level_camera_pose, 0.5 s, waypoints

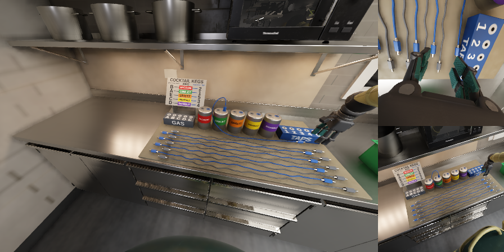R 716 458 517, 1 98 17, 36 -17 92, 55. Base. Camera 603, 0 60 80, 100 0 0
R679614379501598517536483592055 B500500500

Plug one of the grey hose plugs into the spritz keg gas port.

R692631382499600500522501597055
